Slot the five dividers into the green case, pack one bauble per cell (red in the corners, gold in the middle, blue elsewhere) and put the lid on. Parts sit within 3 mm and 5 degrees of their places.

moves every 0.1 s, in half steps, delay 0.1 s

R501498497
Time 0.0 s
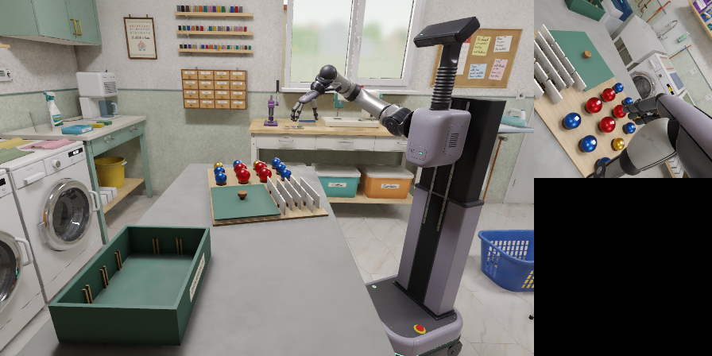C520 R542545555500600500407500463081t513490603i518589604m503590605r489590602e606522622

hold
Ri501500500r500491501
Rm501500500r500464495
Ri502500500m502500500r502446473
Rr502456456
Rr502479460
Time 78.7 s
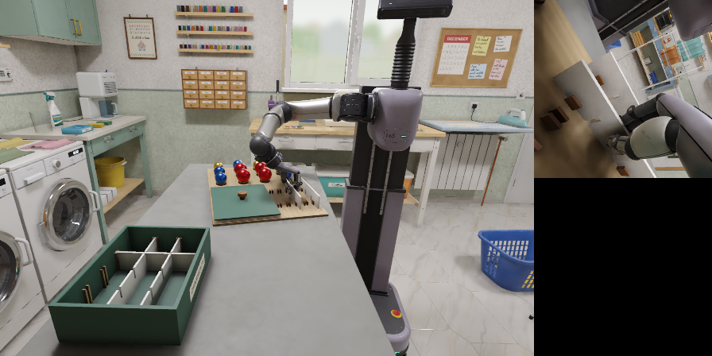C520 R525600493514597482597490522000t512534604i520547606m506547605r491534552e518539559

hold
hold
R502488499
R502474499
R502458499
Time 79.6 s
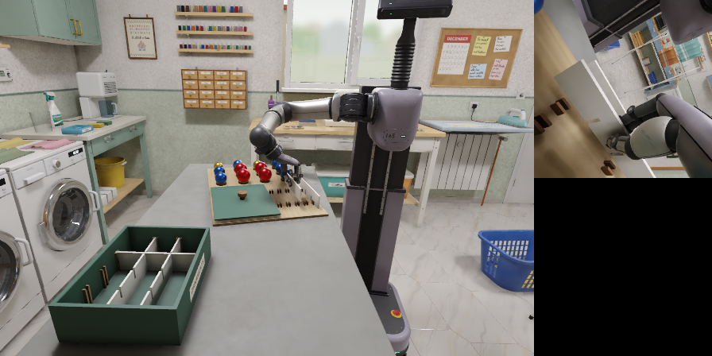C520 R525592493514597482597490522001t513533605i520547606m506547605r491535551e519539561

hold
hold
hold
hold
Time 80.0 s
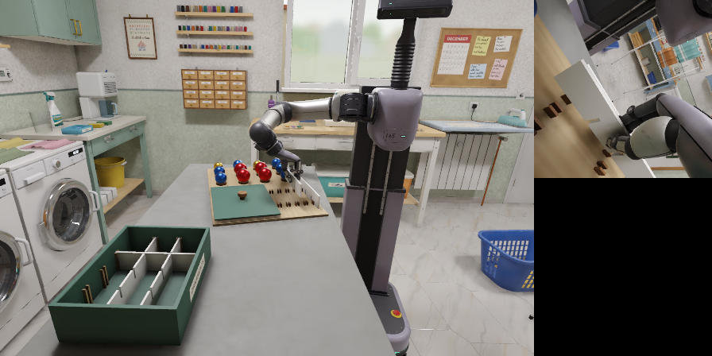C520 R525589493514597482597490522001t513533605i520547606m506547605r491535551e519539562

R502480499
R500456500
R496428500500502500500
R487414501500508500500
R473428502500520500500
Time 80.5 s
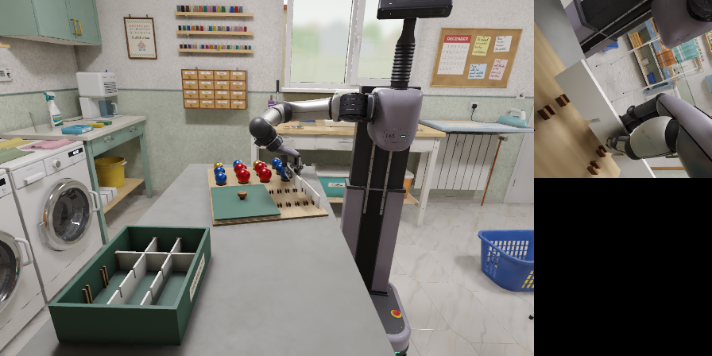C520 R525583493514597482597490521001t513533605i520547606m506547605r491535551e519539562

R458454503502534499500
R446478503502542499500
R439492504503546501500
R435496503501548502500
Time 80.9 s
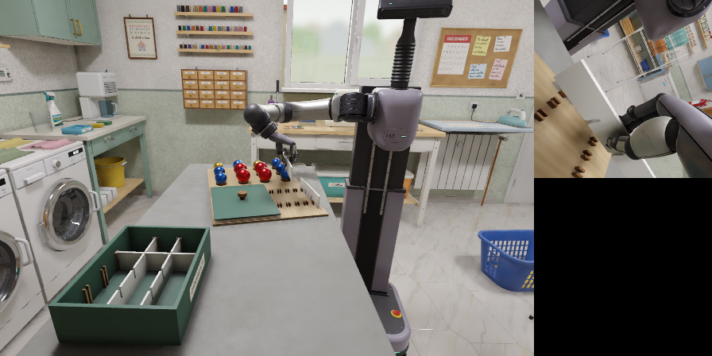C520 R519574493511597480599490506001t513533605i520547606m506547605r491535551e520540564

R435498503501550502500
R435498503501550502500
R435498503501550502500
R433498504501550502500
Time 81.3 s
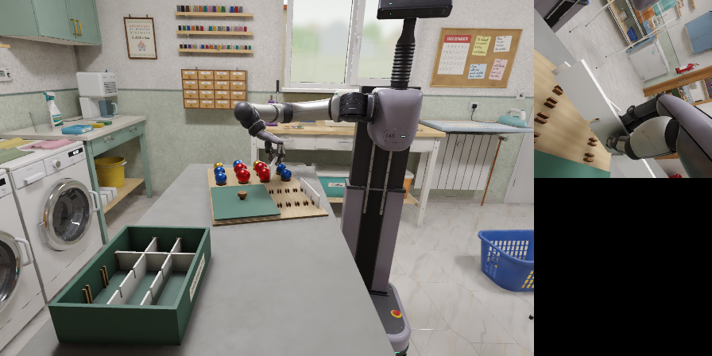C520 R508574494505598479597490479001t513533605i520547606m506547605r491535551e521541566

R432500502501550502500
R434500501503548501500
R434500501503548501500
R434498501501550502500
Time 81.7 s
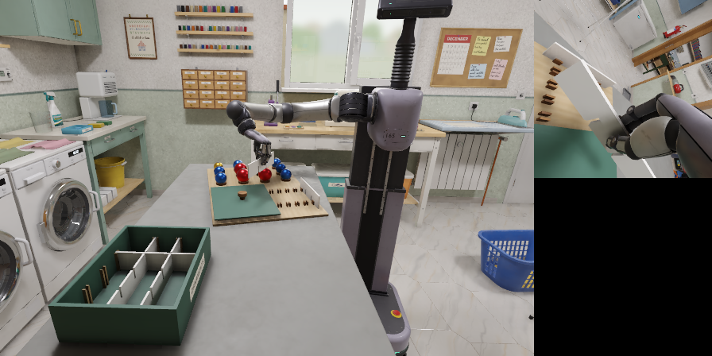C520 R496574494499598479588491453001t513533605i520547606m506547605r491535551e522541567

R435498503501550502500
R435498503501550502500
R435498503501550502500
R434498501501548502500
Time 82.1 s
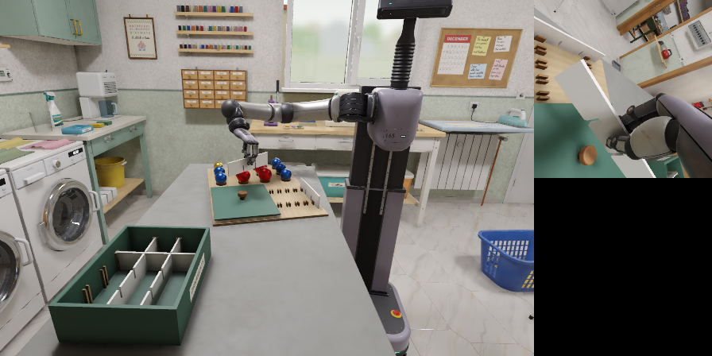C520 R485574495493598481572492431001t513533605i520547606m506547605r491535551e522541568

R434498501501548502500
R434498501503548501500
R434498501503550501500
R434498501501550502500
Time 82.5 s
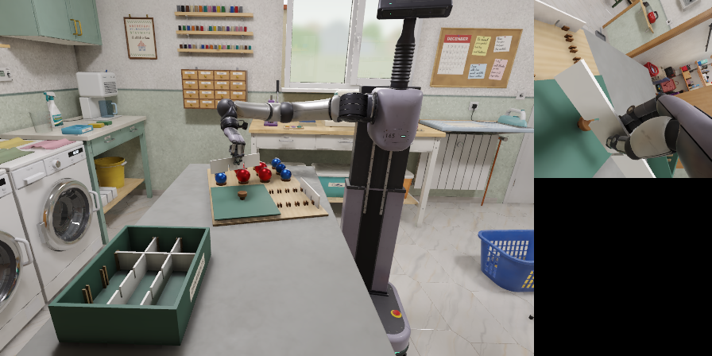C520 R474574495488598484550493414001t513533605i520547606m506547605r491535551e522540567

R434498501501550504500
R434498501501550502500
R434498501501550502500
R434498501501550502500
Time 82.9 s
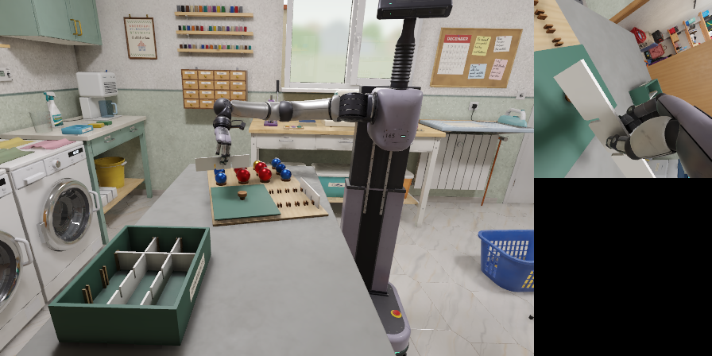C520 R463574496483598489525494403001t513533605i520547606m506547605r491535551e521539566

R434498501501548504500
R434498501501548504500
R438498500501544502500
R449498500501538502500
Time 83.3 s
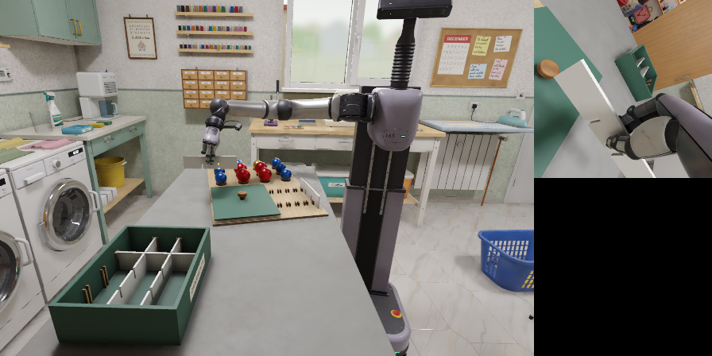C520 R452574497480598495497494400001t513533605i520547606m506547605r491535551e520537563

R461498500501530502500
Rt499505499m499498500
R491498499
hold
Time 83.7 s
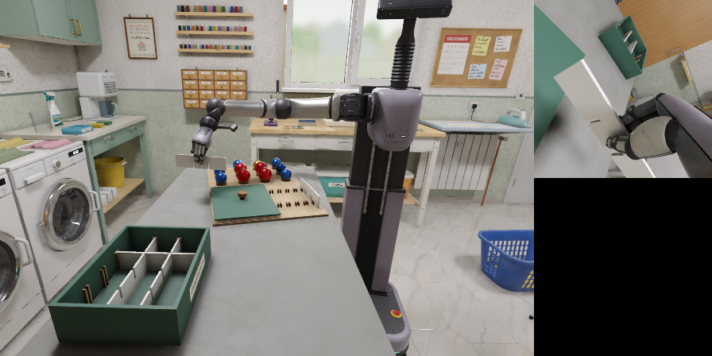C520 R444574497479598499479495402001t512533605i520547606m506547605r491535551e518535560

hold
R502498499
hold
B502500500
B508501500
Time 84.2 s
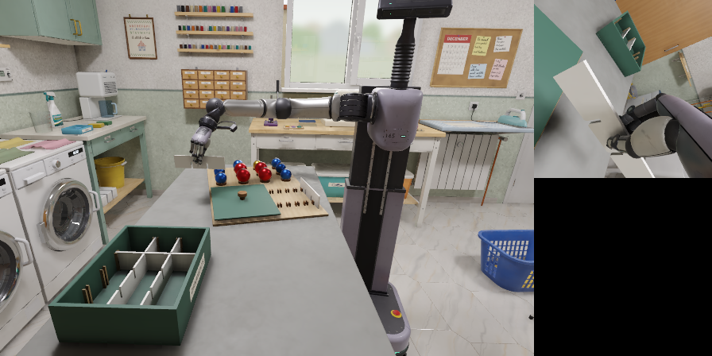C520 R443574497479598499478495403001t512534605i520547606m505547606r491535551e518535560

B516502500
B525504500
B533505501
B541506501
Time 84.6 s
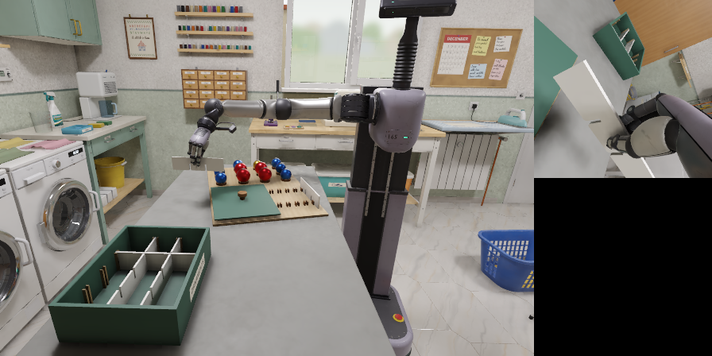C520 R443574489479598499478494403001t512534605i520547606m505547606r491535551e518535553

B548506501
B553507500
B558508501
B562509501
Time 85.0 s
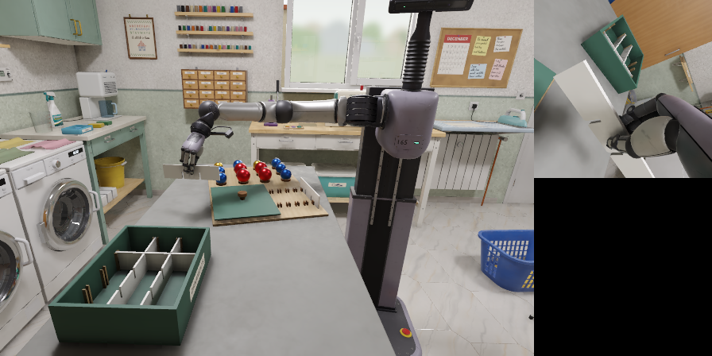C520 R443574466479598499478495403001t512534605i520547606m505547606r491535551e517535532

B565509501
Rt501504498 B568509501
B569509501
B568510501
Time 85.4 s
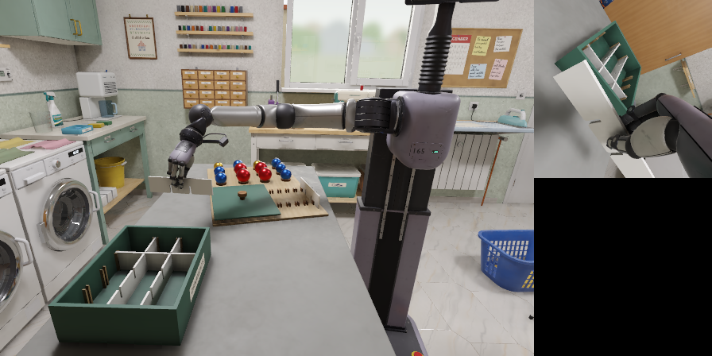C520 R443574436479598499479495402001t512534605i520547606m505547606r491535551e517535503

B566510501
B564509501
B561508501
B557508501
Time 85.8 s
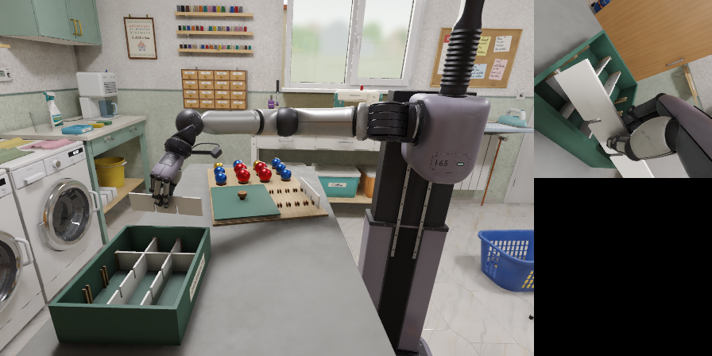C520 R442574406479598499479495402001t512533604i520547606m505547606r491535551e516535473

B551507501
B545506500
B538505500
B530504501
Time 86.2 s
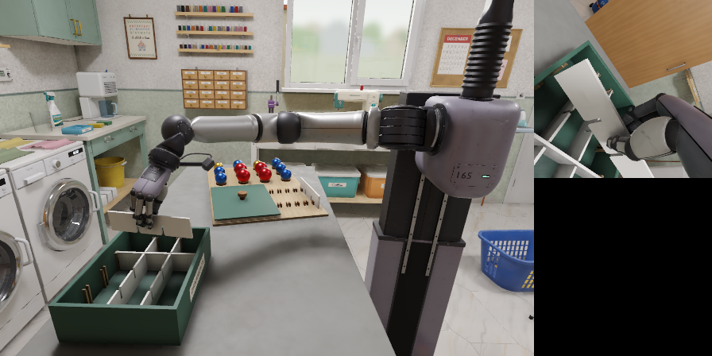C520 R442574383479598499479495402001t512533604i520547606m505547606r491535551e516535449

B522503501
B514502500
hold
hold
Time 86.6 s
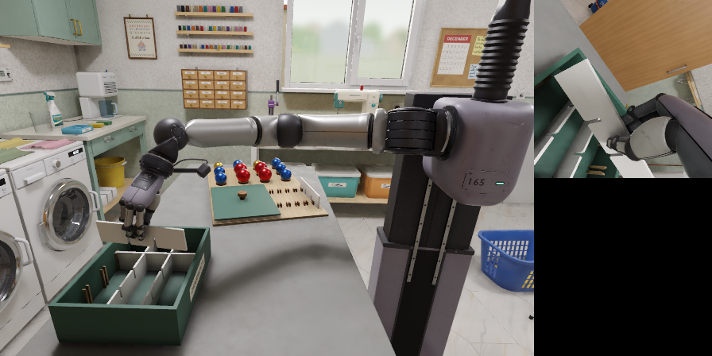C520 R442574374479598499479495402001t512533604i520547606m505547606r491535551e516535438

hold
hold
hold
hold
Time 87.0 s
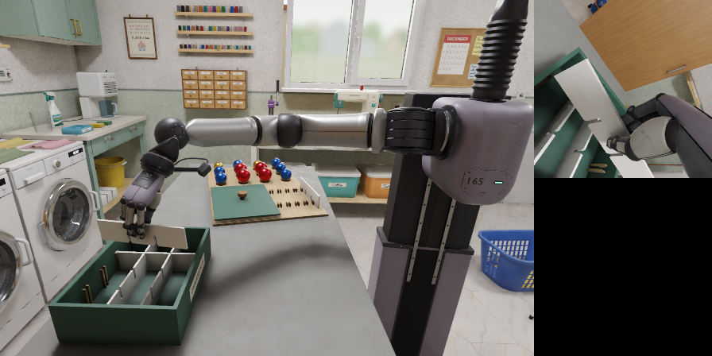C520 R442574375479598499479495402001t512533604i520547606m505547606r491535551e516535439

hold
Ri500497499m500497498
hold
hold
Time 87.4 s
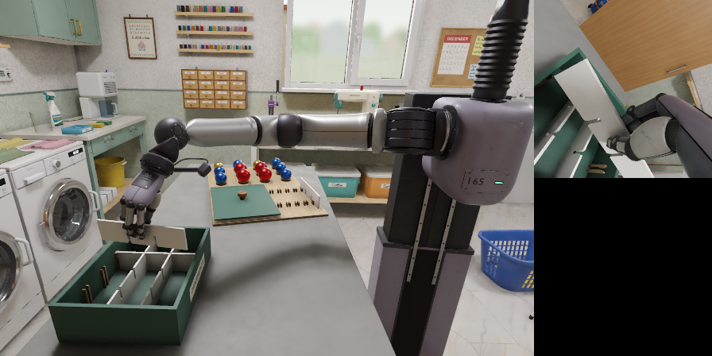C520 R442574375479598499479495402001t512533605i520547606m505547605r491535551e516535439

R503508501495500504500
R504520505493502509500
R505530507491502510500
R507534506492500507500
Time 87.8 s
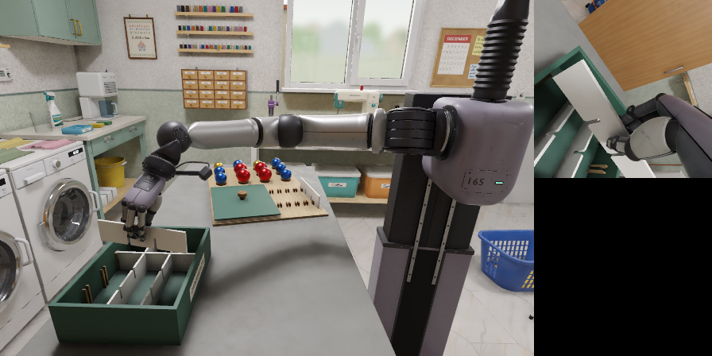C520 R442576375476597497479492403001t512533605i520546605m505547605r491535551e516536440

R505536502
R503538501497496503500
R502538499498492501500
R502534499500488500500
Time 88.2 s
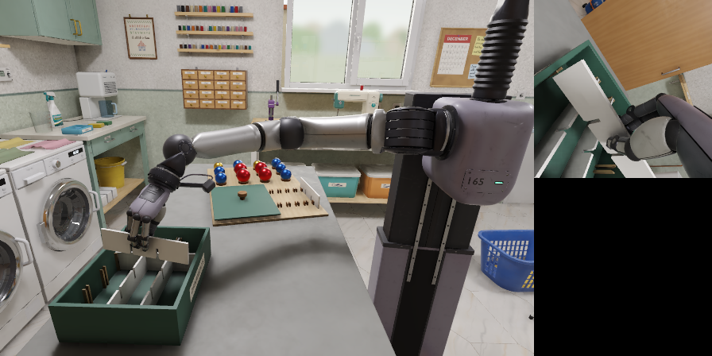C520 R442582376474596494480488403001t512533605i520546605m505547605r491535551e518538443

R502524499500480500500
R502512499500474500500
R502504499500474500500
R502498499500478500500
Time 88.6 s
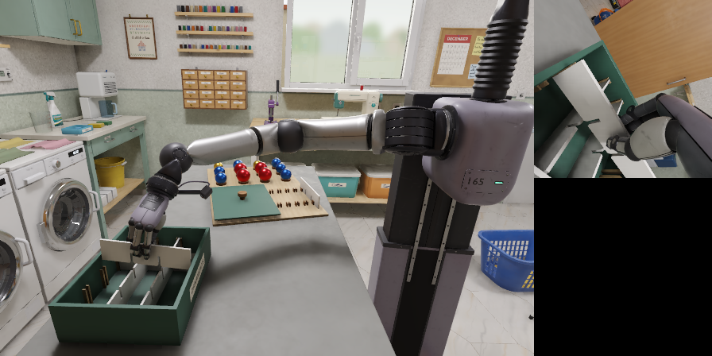C520 R442586376475596491491488401001t512533605i520546605m505547605r491535551e517539440

R502498499501486502500
hold
R504498499500496500500
hold
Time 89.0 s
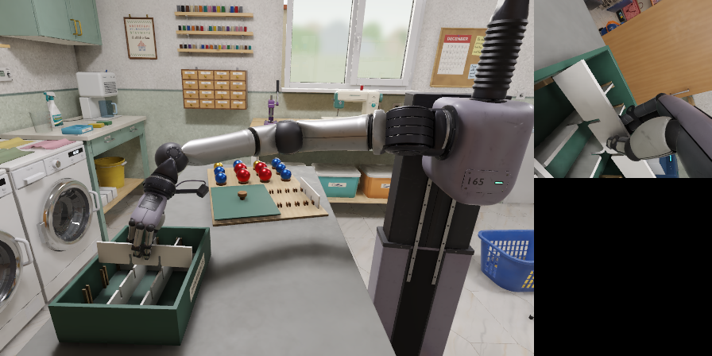C520 R442586376475596489499488401001t512533605i520546605m505547605r491535551e516540438

hold
hold
R502498499504500499500
R501498497505502496500
R503498497507502495500
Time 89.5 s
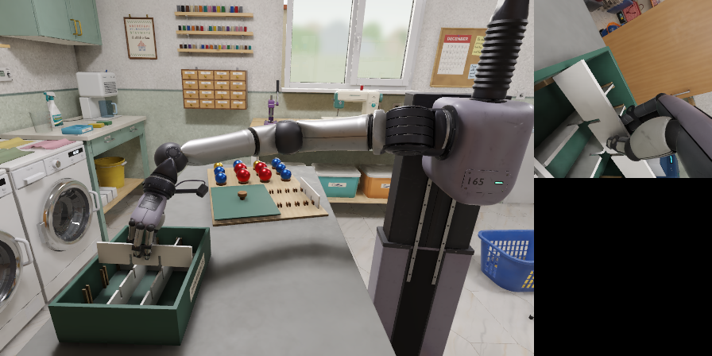C520 R442586376476596489500489401001t512533605i520546605m505547605r491535551e516539437

R503498497509500495500
R503496497505500496500
hold
R502498499
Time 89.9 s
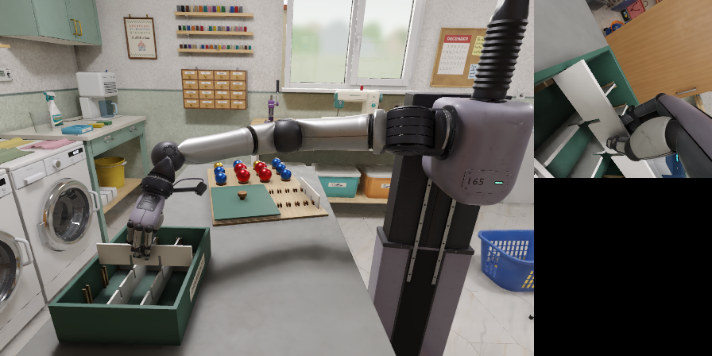C520 R442586375479597493499492400001t512533605i520546605m505547605r491535551e515538435

Rt501505499m500498500
hold
hold
R502502499
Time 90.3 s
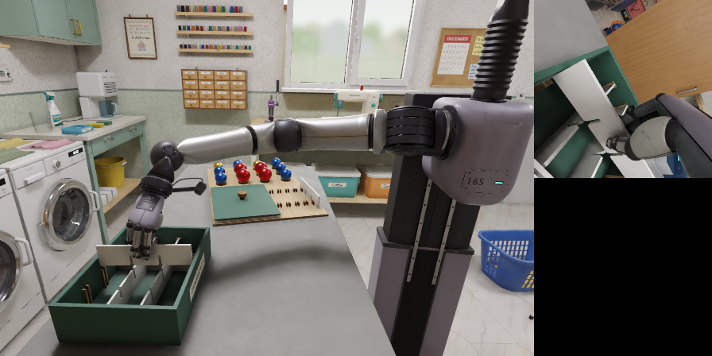C520 R442586375479598493499492400001t512533605i520546605m505547606r491535551e515538435

R502508499
R502516499
R502520499
R504522499
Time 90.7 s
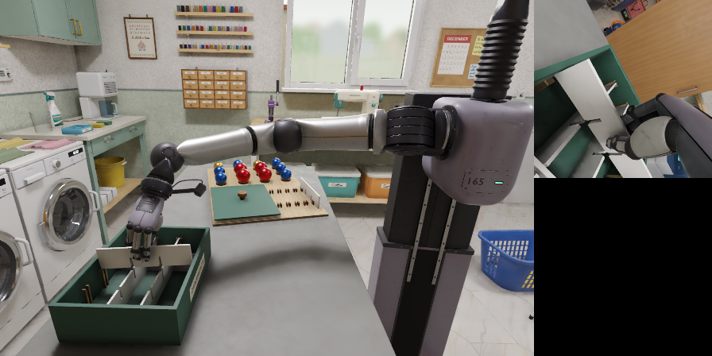C520 R442587375479598493499492400001t512533605i520546605m505547606r491535551e515538434

R504524499
R504528499
R503532501
R503536501
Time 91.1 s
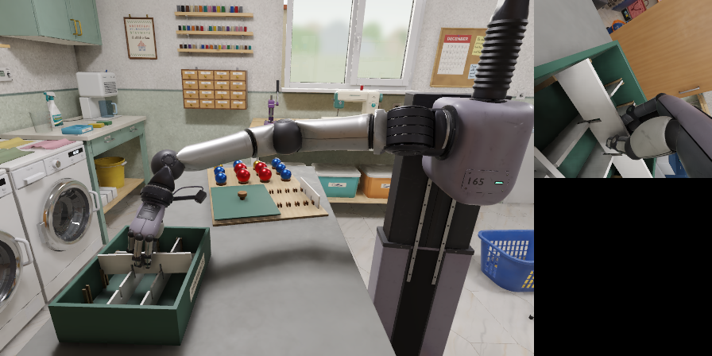C520 R442592375479598493499492400001t512533605i520546605m505547606r491535551e514539434

R503538501
R504538499
R504534499
R504522499
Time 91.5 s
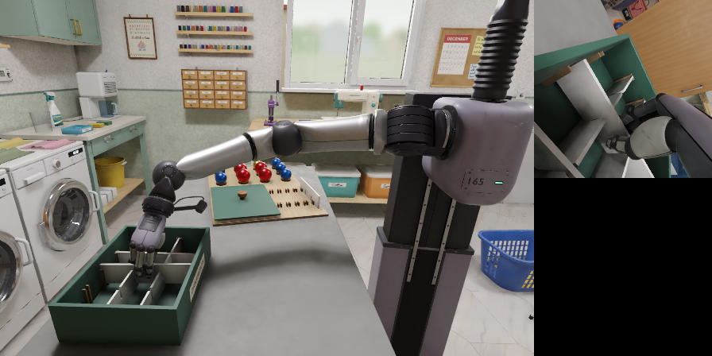C520 R442598375479598493499492400001t512533605i520546605m505547606r491535551e514540432

hold
hold
hold
hold
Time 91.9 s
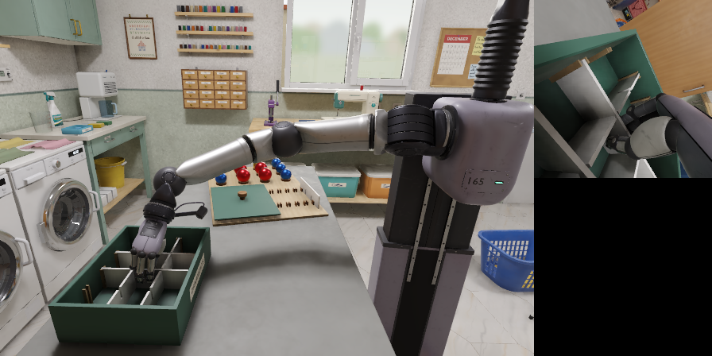C520 R442601375479597493499492400001t512533605i520546605m505547606r491535551e514540431

hold
Rt500503499i499499499m500499499
Rt500499500i500499500m500499500
Rt500498500i500502500m500502500
Rt500497500i500503500m500503500
Rt500496500i500505500m500505500
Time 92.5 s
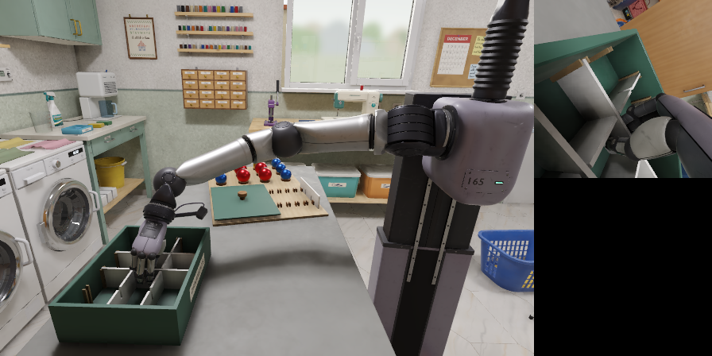C520 R442601375479598493499492400004t512531605i520547605m505547606r491535551e514540431

Rt500495500i500505500r500500501
Ri500503500m500503500r500499503
Rt501498500i500501500r500499504
Rm500500499
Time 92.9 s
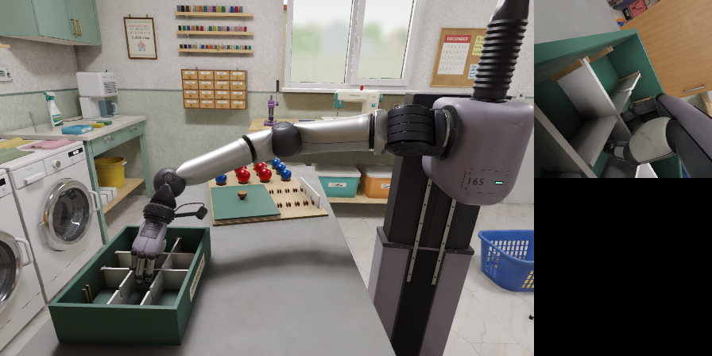C520 R442601375479598493499492400013t512527605i520552605m505552606r491534552e514540431

Rr500500502
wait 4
R504498500
hold
hold
hold
R504486500
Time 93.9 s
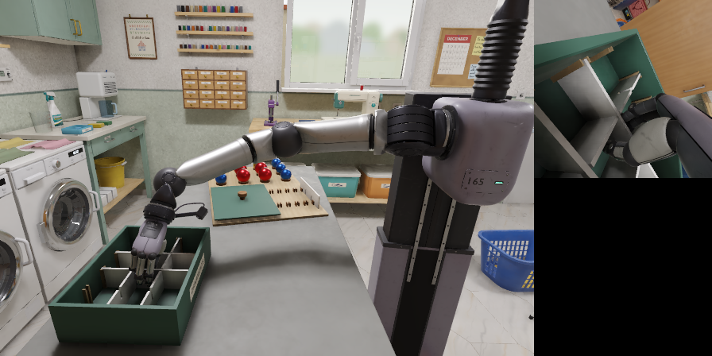C520 R442601375479598493499492400013t513526605i520552605m505552605r491534555e514540431

R504474500
R504460500
R504446499
R504422500
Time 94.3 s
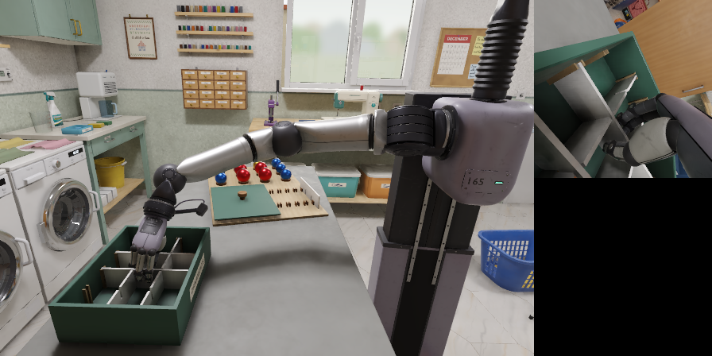C520 R442598376479598493499492400013t513526605i520552605m505552605r491534555e514540432

R508402499
R523402504501490502500
R543416507501480502500
R564446512503468501500
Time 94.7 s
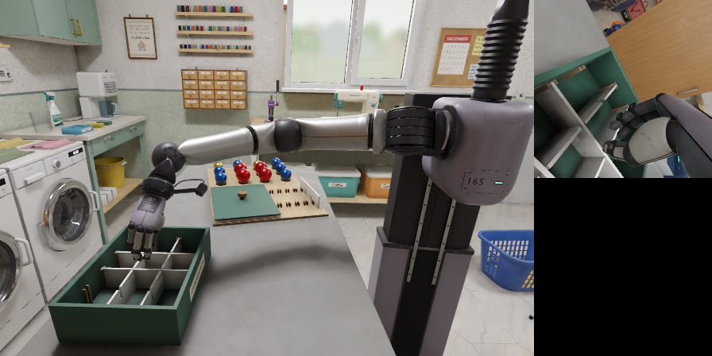C520 R443585375479597492500492400013t513526605i520552605m505552605r491534555e515538436

R578472513503458501500
R587490514503454501500
R590498513503450501500
R595502513501450502500
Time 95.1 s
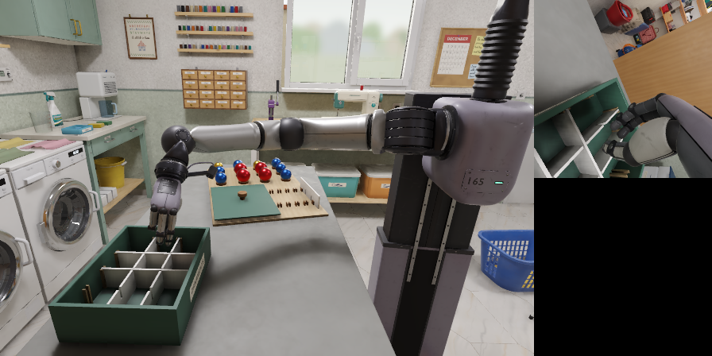C520 R454578377480597490520494402013t513526605i520552605m505552605r491534555e518539444

R595504513500450500500e522518536
R595504513500450500500e520520531
R595504513502450499500
R595504513503450501500
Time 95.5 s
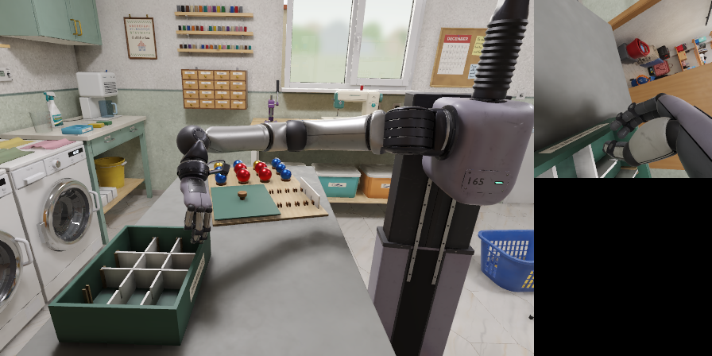C520 R469579380482597485546495411013t513526605i520552605m505552605r491534555e522542450

R594504511503450501500
R595504513503450501500
R595504513502450499500
R595504513502448499500
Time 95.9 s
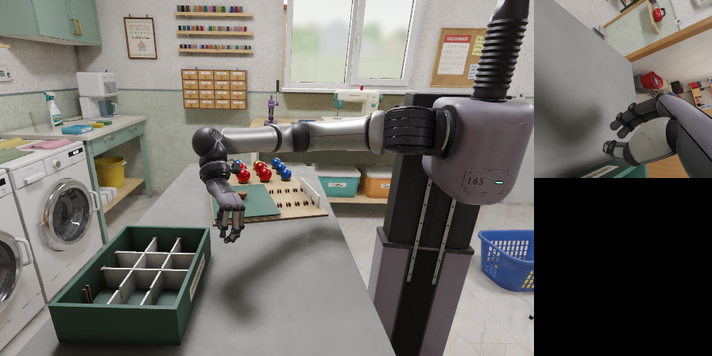C520 R484580382486597482569496427013t513526605i520552605m505552605r491534555e525543455

R594504511502450499500
R594504511501450502500
R592504512501450502500
R592504512503450501500e514510514
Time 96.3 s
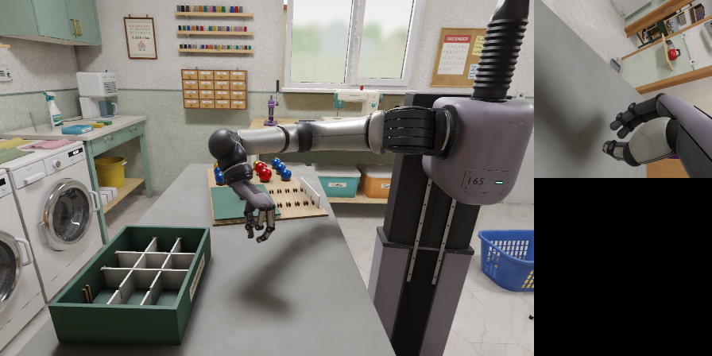C520 R499580384491597479586497449013t513526605i520552605m505552605r491534555e528544459

R593504514502450499500e510508509
R592504512502450499500
R592502512502450499500
R594502511503450501500
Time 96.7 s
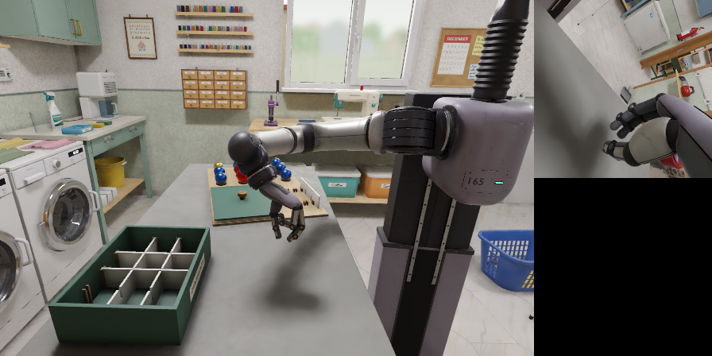C520 R514581386496597478597498475013t513526605i520552605m505552605r491534555e530545461

R594504511503450501500
R592504512503452501500
R586504512501454502500
R572502509500462500500
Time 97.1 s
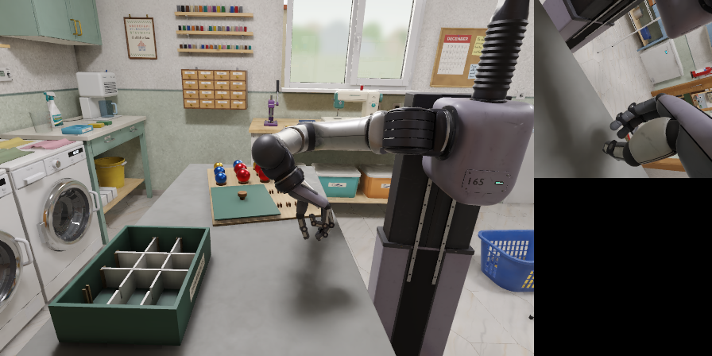C520 R529582388501598479600499503013t513526605i520552605m505552605r491534555e531544462

R554502507500472500500
R534500504502482499500
R518500502
hold
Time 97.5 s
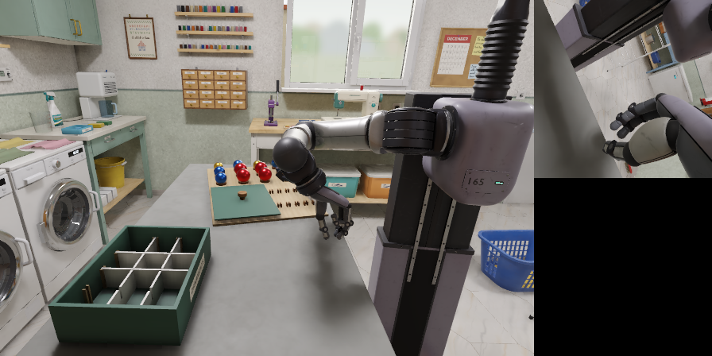C520 R539582390504598479598500521013t513526605i520552605m505552605r491534555e531544462

hold
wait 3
R500500496
hold
hold
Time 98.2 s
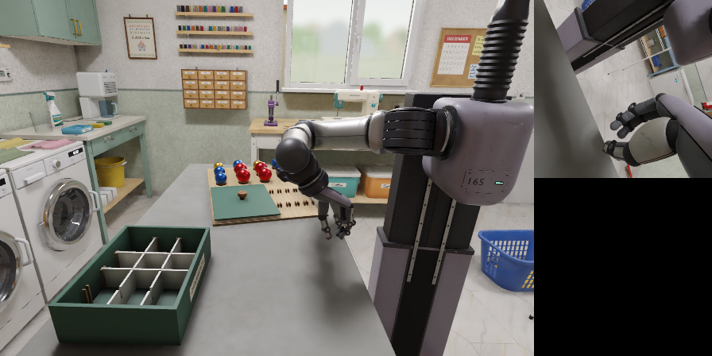C520 R540583390505598480597500522013t513526605i520552605m505552605r491534555e531543462

R501500497
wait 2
B498500500
B491499500
B482497500
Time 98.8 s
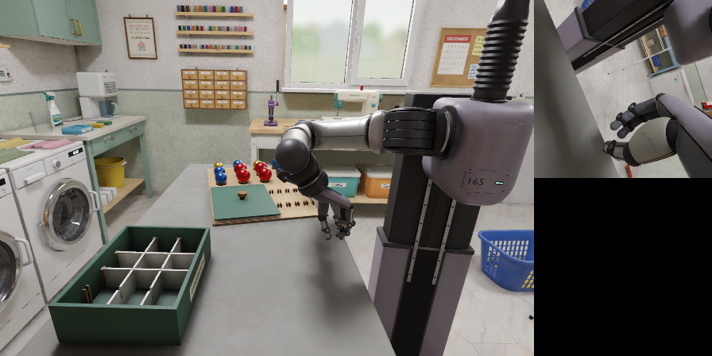C520 R540583390505598480597500522013t513526605i520552605m505552605r491534555e531543462

B473496499
B464495499
B456494499
B450493499
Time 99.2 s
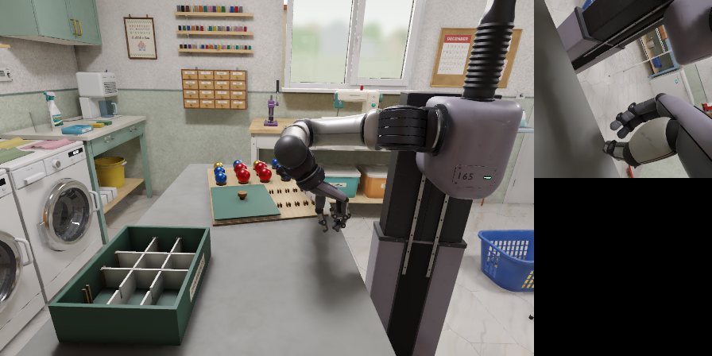C520 R539583401505598480597499522013t513526605i520552605m505552605r491534555e531543473

B444493499
B439492499
B436491498
B434491498
